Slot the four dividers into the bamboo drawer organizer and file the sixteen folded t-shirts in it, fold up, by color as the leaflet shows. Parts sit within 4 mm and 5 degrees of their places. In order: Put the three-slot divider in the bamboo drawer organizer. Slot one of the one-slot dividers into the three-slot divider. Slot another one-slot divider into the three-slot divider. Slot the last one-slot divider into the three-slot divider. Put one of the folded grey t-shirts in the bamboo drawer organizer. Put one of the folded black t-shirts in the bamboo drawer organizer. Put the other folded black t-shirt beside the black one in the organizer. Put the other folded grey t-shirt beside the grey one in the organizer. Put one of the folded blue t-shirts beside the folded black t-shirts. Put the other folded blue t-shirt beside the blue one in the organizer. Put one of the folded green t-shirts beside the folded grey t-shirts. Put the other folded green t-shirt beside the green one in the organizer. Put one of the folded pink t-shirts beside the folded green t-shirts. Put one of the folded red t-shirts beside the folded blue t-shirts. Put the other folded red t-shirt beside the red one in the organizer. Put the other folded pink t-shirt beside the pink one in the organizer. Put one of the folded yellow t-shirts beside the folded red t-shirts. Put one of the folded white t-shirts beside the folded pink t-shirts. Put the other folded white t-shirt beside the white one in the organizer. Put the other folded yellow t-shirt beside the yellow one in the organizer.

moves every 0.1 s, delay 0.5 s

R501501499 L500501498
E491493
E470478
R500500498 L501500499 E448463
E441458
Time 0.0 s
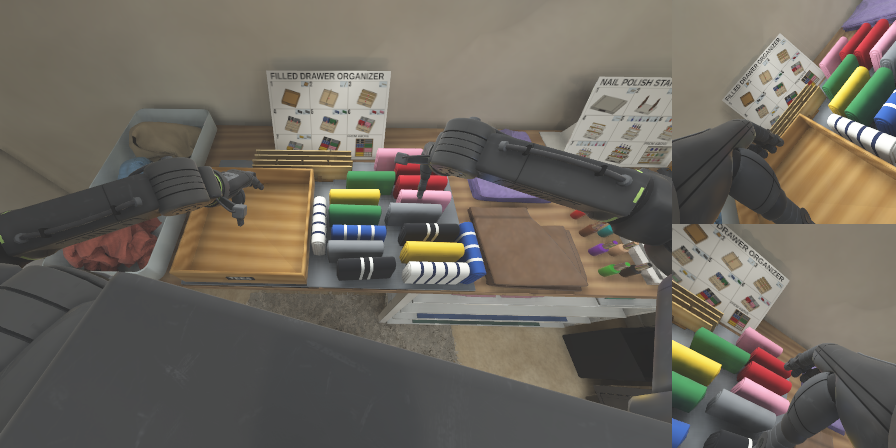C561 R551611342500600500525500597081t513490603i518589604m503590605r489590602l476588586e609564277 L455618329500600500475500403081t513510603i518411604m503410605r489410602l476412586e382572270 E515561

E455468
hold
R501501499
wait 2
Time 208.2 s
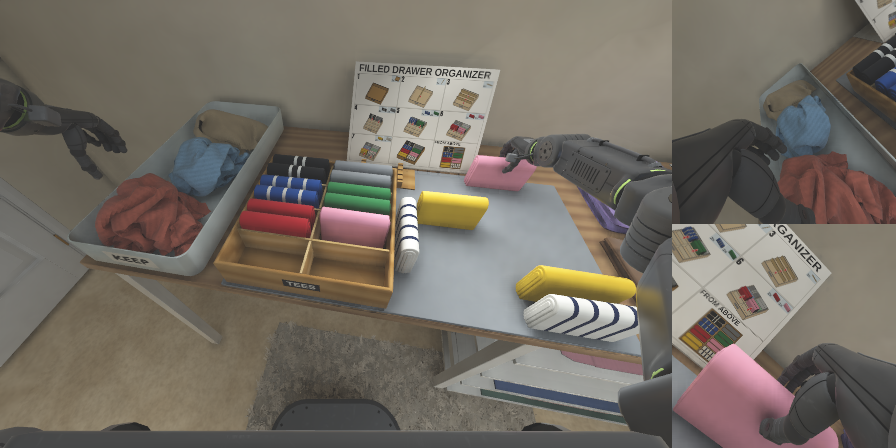C550 R624612400505595530515469594036t513513605i517562605m503561605r489561602l477565591e605560293 L398572347500600500500500400063t513499604i517423605m503423605r489423602l478424591e376545254 E500550

Rt501514498r501496499
Rl500498500
hold
Rr500497499
R500500499
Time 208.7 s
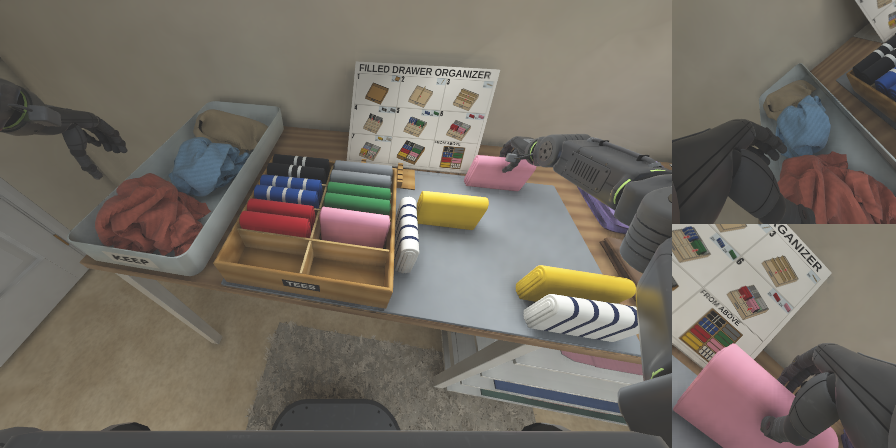C550 R624612400505595530515469594033t513515604i518561605m503561605r489561603l477559592e605560293 L398572348500600500500500400063t513499604i517423605m503423605r489423602l478424591e376545254 E500550

R500493499
R500483499
R500467498e506475497
R500454498e506471495
R499443497
R497440497
R490442493500501500500
R480449487
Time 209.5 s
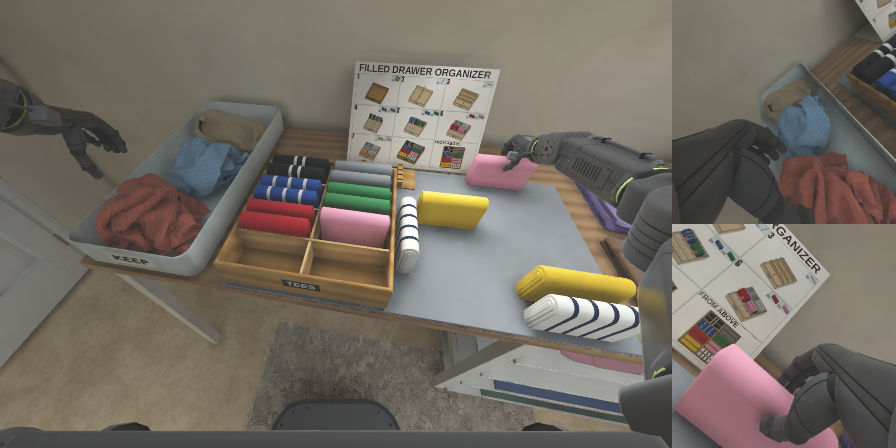C550 R624610400505595530515469594033t513514605i518560605m503560606r490560602l477557592e605559293 L397572347500600500500500400063t513499604i517423605m503423605r489423602l478424591e376545253 E500550

R466466478
R455482472t499515497r500499500e515474476
R447495468e513480478
R445500467
R444502467
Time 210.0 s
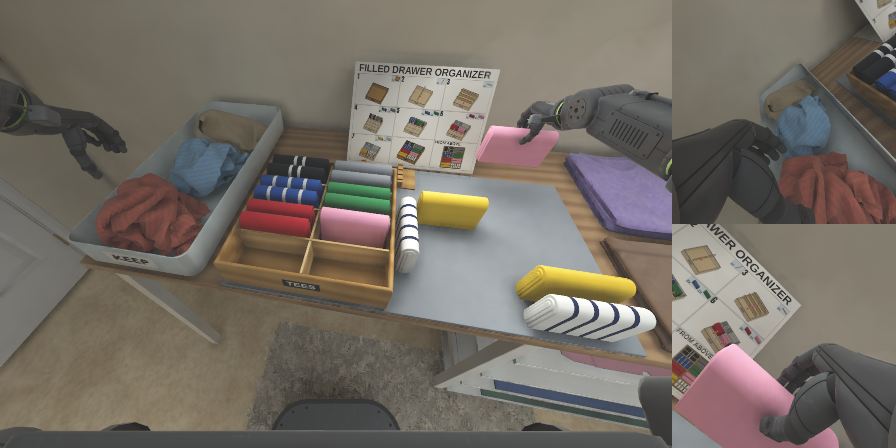C550 R623587399505595531516469594033t514514605i518560605m503560605r489560602l477557592e609546290 L397572347500600500500500400063t513499604i517423605m503423605r489423602l478424591e376545254 E500550

R444501468
R444501467
R444501467e498491499
R444501467
R444502468
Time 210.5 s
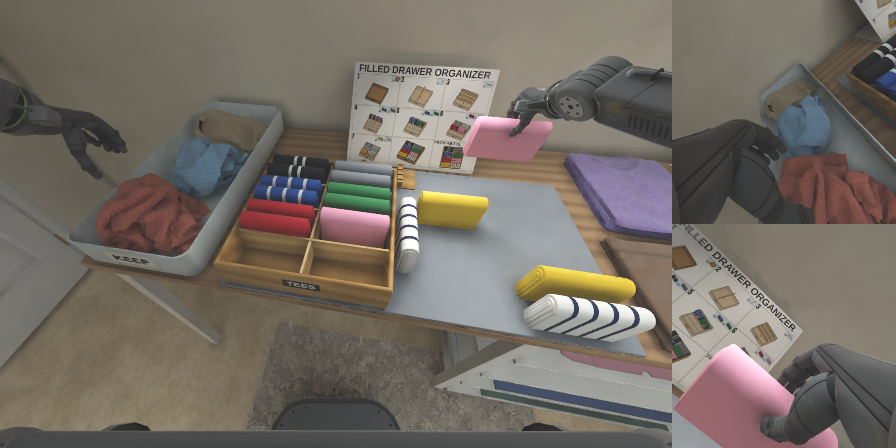C550 R604578388506595531516469594033t513514605i518560605m503560606r489560602l477557592e616536280 L398572348500600500500500400063t513499604i517423605m503423605r489423602l478424591e376545254 E500550

R444502468
R443502468498500501500e485487514
R444502467e481485517
R444502467e477484519
R444502467e474485521
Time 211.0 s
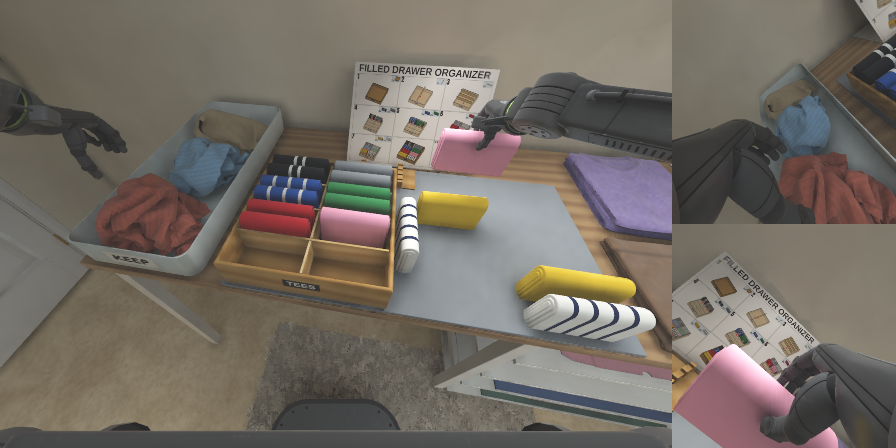C550 R579577374506595531516468593033t513514605i518560605m503560606r489560602l477557592e617533277 L398572348500600500500500400063t513499604i517423605m503423605r489423602l478424591e376545254 E500550

R444501467e467479522
R444501467e458467520
R444501467e447456516
R444501467e439451511
R446501468e432451504
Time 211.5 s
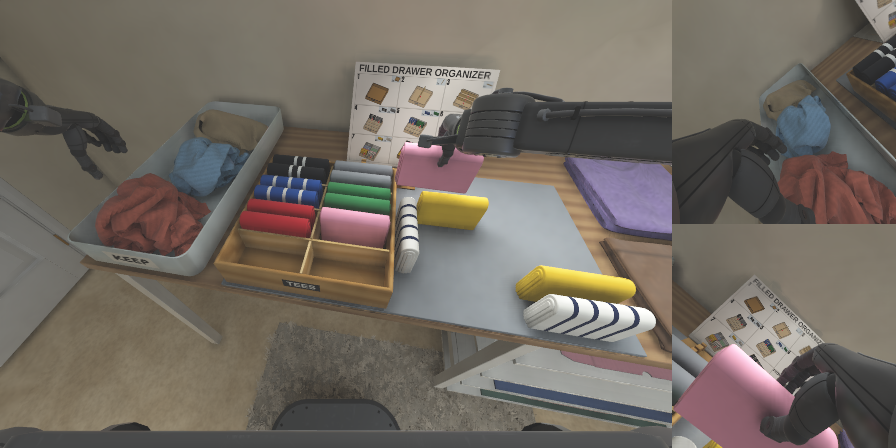C550 R555578360505595530517470594033t513514605i518560605m503560606r489560602l477557592e611529283 L398572348500600500500500400063t513499604i517423605m503423605r489423602l478424591e376545254 E500550

R448502469e429454497
R454503472499500500500e432460491
R467508479e449476494
R482513487e469491500
R493512494
